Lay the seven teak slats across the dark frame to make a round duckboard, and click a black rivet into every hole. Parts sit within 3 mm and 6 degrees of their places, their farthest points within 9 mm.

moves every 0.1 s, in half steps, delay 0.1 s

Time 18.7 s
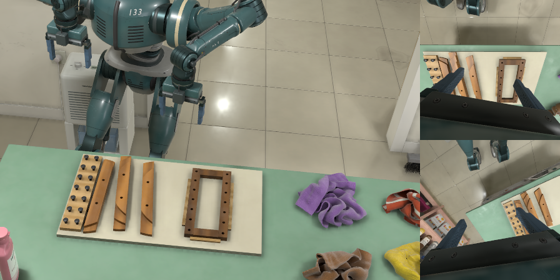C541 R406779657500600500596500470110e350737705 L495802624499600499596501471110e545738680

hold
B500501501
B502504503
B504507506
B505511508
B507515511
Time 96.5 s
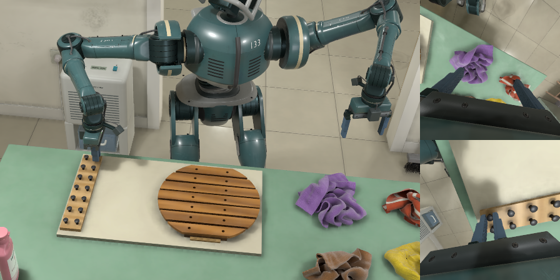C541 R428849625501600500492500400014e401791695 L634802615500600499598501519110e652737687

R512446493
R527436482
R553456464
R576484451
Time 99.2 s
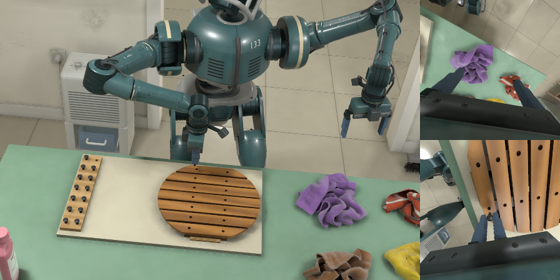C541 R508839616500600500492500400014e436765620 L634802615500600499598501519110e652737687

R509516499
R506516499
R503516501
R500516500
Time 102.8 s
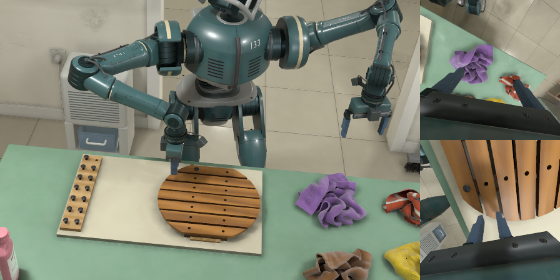C541 R486843608501600500492500400027e416770637 L634802615500600499598501519110e652737687

R396502505
R396502508
R397502514
R398502520
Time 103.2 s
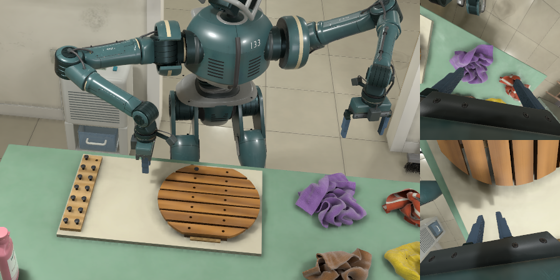C541 R464843610501600500492500400027e404777658 L634802615500600499598501519110e652737687

R399502525
R401502528
R402502534e493540595
R404502538
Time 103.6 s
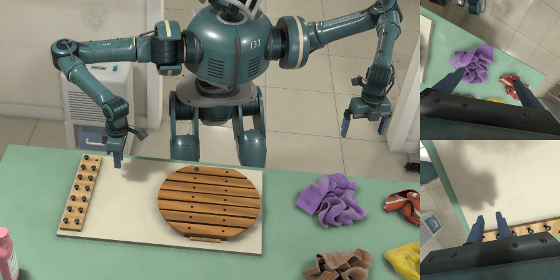C541 R442843616501600500492500400027e400786680 L634802615500600499598501519110e652737687

R408502537
R416500538
R437500530e509520555
R458500520
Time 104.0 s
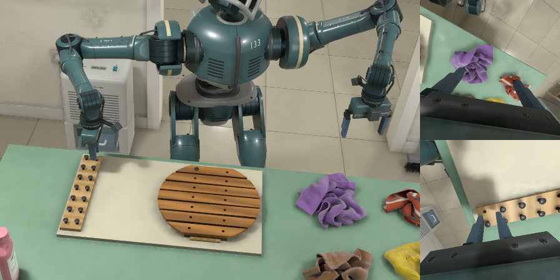C541 R423844624501600500492500400027e401791697 L634802615500600499598501519110e652737687

R482502508
R495502503
hold
hold
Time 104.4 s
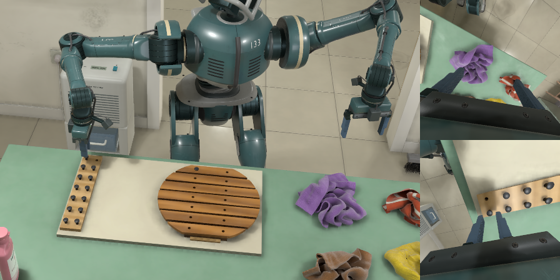C541 R419844626500600500492500400027e402792698 L634802615500600499598501519110e652737687

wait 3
R501510502
R501520502
R500524500
R500522500
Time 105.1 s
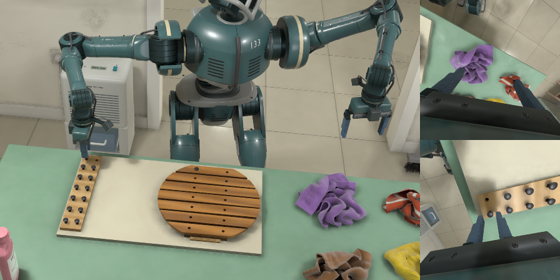C541 R419847626500600500492500400027e402792698 L634802615500600499598501519110e652737687

R500516500
R500508500
hold
hold
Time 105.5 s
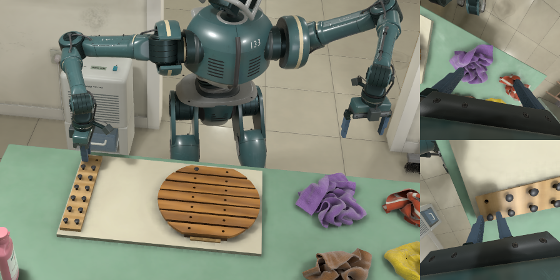C541 R419850626500600500492500400027e402791698 L634802615500600499598501519110e652737687

R500500500500498500480
hold
hold
hold
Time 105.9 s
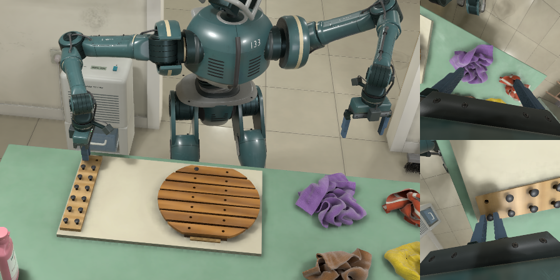C541 R419850626500600500493500400015e402791698 L634802615500600499598501519110e652737687

hold
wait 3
R500484500
R503464498e500506500
R517444490e497504483
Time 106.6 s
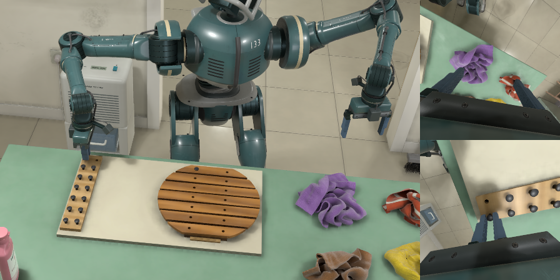C541 R419847626500600500493500400014e402792698 L634802615500600499598500519110e652737687

R536436479
R565458464
R589486455
R601502455
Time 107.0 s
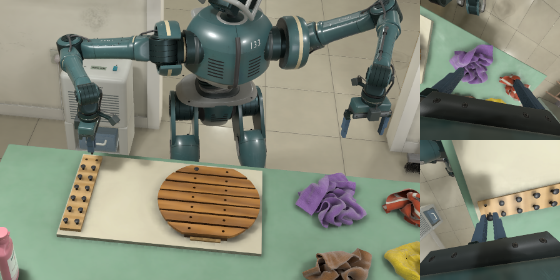C541 R430837620500600500493500400014e400787685 L634802615500600499598500519110e652738687

R603504458
R604502464
R607502470
R610502478e530458401
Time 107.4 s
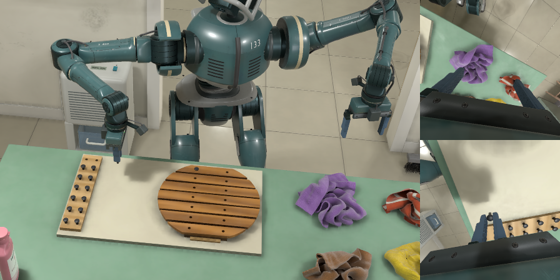C541 R452837612500600500493500400014e402779663 L634802615500600499598500519110e652738687

R610502482
R609502485
R611504491499502498500
R610502498e568470409
